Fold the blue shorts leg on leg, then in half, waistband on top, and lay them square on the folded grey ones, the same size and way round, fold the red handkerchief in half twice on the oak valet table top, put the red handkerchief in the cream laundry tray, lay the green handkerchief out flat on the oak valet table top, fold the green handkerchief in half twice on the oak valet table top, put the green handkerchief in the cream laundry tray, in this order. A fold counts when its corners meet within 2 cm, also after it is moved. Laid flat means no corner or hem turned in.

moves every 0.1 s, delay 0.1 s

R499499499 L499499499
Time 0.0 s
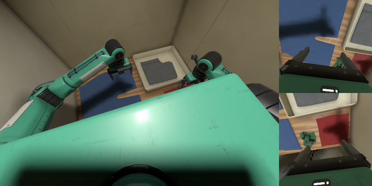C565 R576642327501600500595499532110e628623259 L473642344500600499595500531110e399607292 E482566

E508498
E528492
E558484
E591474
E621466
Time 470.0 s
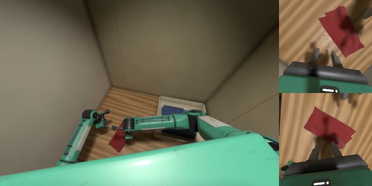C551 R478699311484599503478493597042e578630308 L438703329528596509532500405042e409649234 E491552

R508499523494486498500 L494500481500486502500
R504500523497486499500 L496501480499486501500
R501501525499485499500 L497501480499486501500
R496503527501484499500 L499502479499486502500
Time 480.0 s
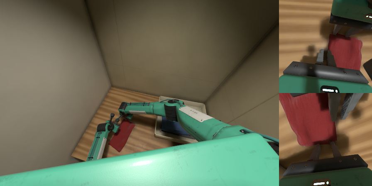C551 R475723348504600501413502549038e548621318 L455721338525585546588500452014e438654222 E491552

hold
hold
L501499499
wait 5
R501500499 L501500500
R501501499 L501501500
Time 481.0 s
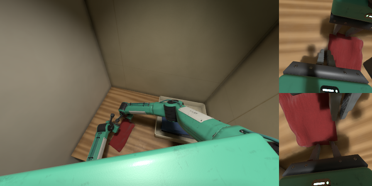C551 R475723349503600502413502549038e548621317 L455722338525585546588500452011e438654222 E491552

R500502499
R500501499500500500497 L501500500
R501501499500500500496 L501501500
hold
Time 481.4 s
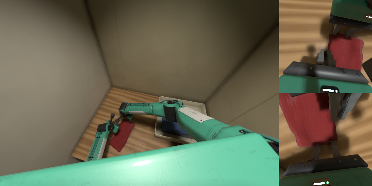C551 R475724349503600502413502549034e547621317 L455723338525585546588500452011e438654223 E491552

R501501499500500499503
hold
hold
hold
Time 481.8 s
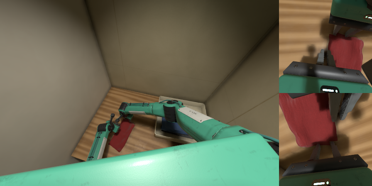C551 R475724349504600502413502549037e547621318 L455723338525585546588500452011e438654223 E491552

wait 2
R501500499500500501500
R501499500
R501498500501500501500
R501499500501500501500
R501499500501500501500 L500501499
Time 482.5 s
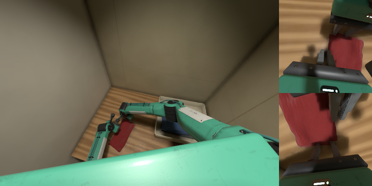C551 R475724349502600503413500549037e548621318 L455722338525585546588500452011e438654223 E491552

hold
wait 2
R500500499
R500501499
hold
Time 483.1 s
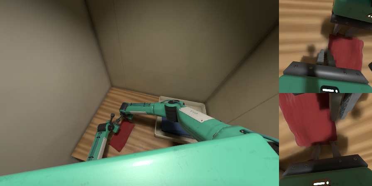C551 R475724349501600503413500549037e548622318 L455723338525585546588500452011e437654223 E491552

R501502499
hold
R501501499500500500497
R501501499500500500490
hold
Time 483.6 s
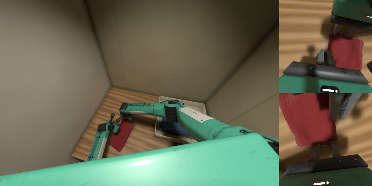C551 R475724349502600503413500548027e548622318 L455723339525585546588500452011e437654223 E491552

R500501500500500501509
hold
hold
hold
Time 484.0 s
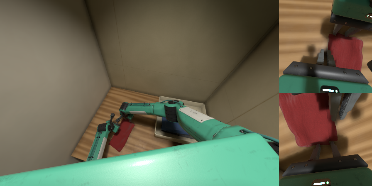C551 R475724349501600502413500548036e548622318 L455723339525585546588500452011e437654223 E491552

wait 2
R502501499500500499500
R502502499500500499497
R503502498
R504501498501500500497
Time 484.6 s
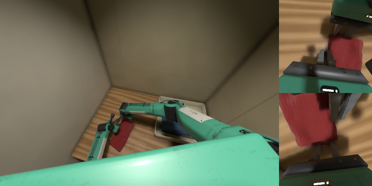C551 R475724349502600502412501548033e548622318 L455723339525585546588500452011e438654223 E491552

R504501497
R504502498500500500497
R504502497
R504502497500500500497
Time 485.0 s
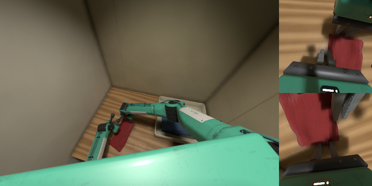C551 R476724349502600502412501548027e549622318 L455723339525585546588500452011e437654223 E491552

R505501497
R504502497500500500497
R504502497
R505502497500500500497
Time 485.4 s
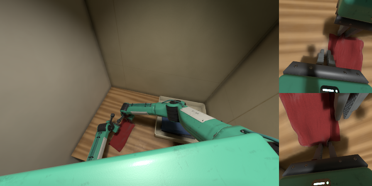C551 R477724348502600502412500548021e551622318 L455723339525585546588500452011e437654223 E491552

R506502496
R505502497500500500497
R504502498
R502501499500500500497
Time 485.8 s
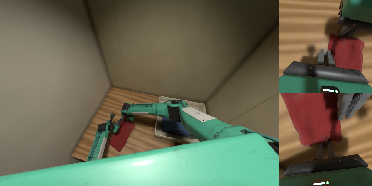C551 R478724348502600502412500548014e553622318 L455723339525585546588500452011e437654223 E491552

hold
R501502499501500500497
hold
R501502499500500500497
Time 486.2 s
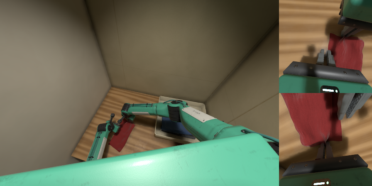C551 R478724348502600503412500548006e553622318 L455723339525585546588500452011e437654223 E491552

hold
hold
R501499499
R500497499
R499493500
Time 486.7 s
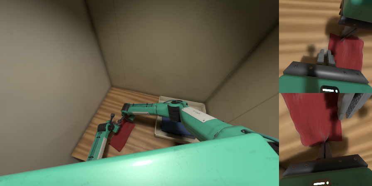C551 R478724347502600502412500548002e553622318 L455723339525585546588500452011e437654223 E491552

R498490500
R499489500
R499490500
R499491501
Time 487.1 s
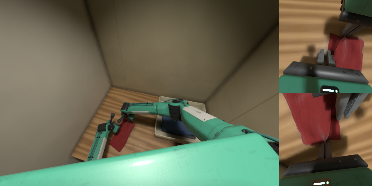C551 R478721347502600502412500548002e554621319 L455722338525585546588500452011e437654223 E491552

R499494500
hold
R500499499
hold
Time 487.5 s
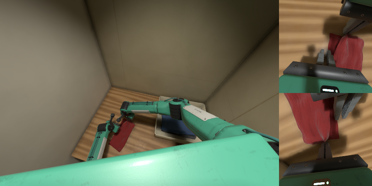C551 R477718348502600502412500548002e555620320 L455723338525585546588500452011e437654223 E491552

hold
R500495499
R500492499499500501500
R500488499498500501500
R500487499497500501500
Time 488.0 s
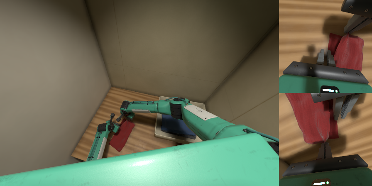C551 R477716348501600501412500548002e556619321 L455723338525585546588500452011e437654223 E491552

R497486499496500502500
R494488500496499503500
R490493501497498502500
R487499501499497501500
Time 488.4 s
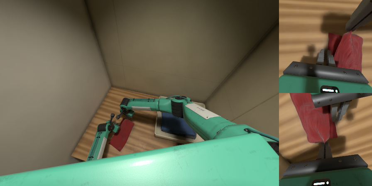C551 R475711348498600496412500547002e556618322 L455723338525585546588500452011e437654223 E491552

R488505501501497500500
R490510501501497499500
R494513501501497499500
R496513500502497500500
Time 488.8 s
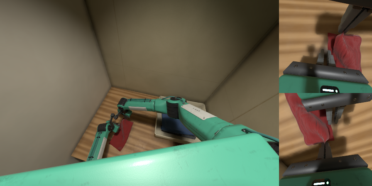C551 R470715349499600496410501543002e549619320 L455723338525585546588500452011e438654223 E491552

R498513500
R499511500
R500509500
R500506499500500500500
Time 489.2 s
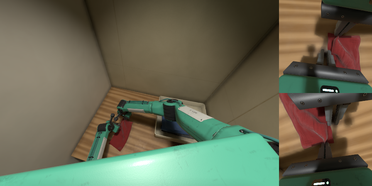C551 R470720349499600498409500542002e545621318 L455723338525585546588500452011e437654223 E491552

hold
hold
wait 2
R501499500
R502500500
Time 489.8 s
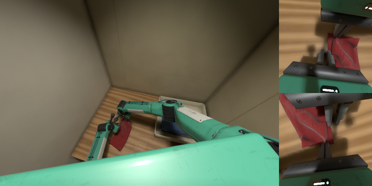C551 R470721349499600497409500542002e545621317 L455723338525585546588500452011e438654223 E491552

R503501501
R504501501
R503500500
R503500500
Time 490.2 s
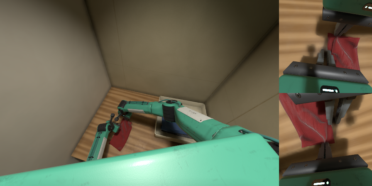C551 R471722350499600497409500542002e545621317 L455723338525585546588500452011e438654223 E491552

R503501500
hold
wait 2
R501500499
R500501499500500500510
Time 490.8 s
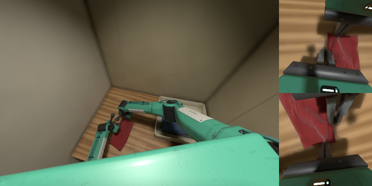C551 R471722350499600497409500542002e546621317 L455723338525585546588500452011e438654223 E491552

R499501500
R496500501500500500519
R496499502
R496499502500500500510
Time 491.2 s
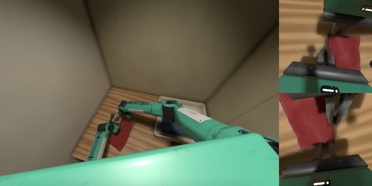C551 R471723350499600497409500542022e544621317 L455723338525585546588500452011e437654223 E491552

R496499501
R496499501501500500504
R497498501
R499499501
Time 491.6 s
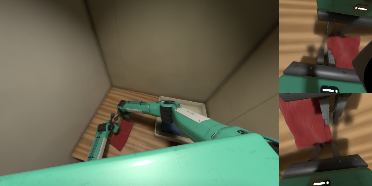C551 R469723351499600498409500542036e541621316 L455723338525585546588500452011e438654223 E491552

R500499500
R500499499
R500496499
R500494499
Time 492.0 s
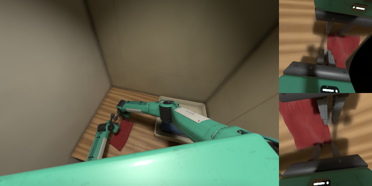C551 R468723351499600498409500542036e541621316 L455723338525585546588500452011e438654223 E491552

R501491500
R501489499
R501487499e506493508
R501486499
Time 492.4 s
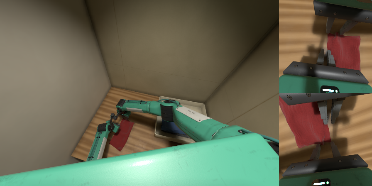C551 R468719351499600498409500542036e544619319 L455723338525585546588500452011e438654223 E491552

R501488500
R501491500
hold
hold
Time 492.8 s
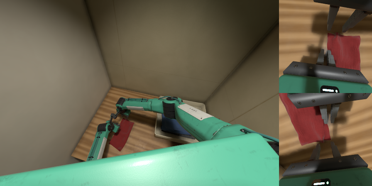C551 R468715352499600498409500542036e546617321 L455722338525585546588500452011e437654223 E491552

hold
R501501500
R502503502
R503505504500501500500
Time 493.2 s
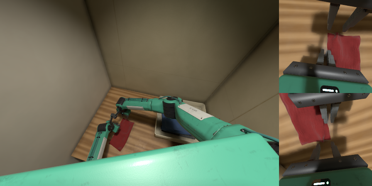C551 R469715352499600498409500542036e545618320 L455722338525585546588500452011e438654223 E491552

R504506505501502499500
R503507504
R503509504501501500500
R502510502501501500500
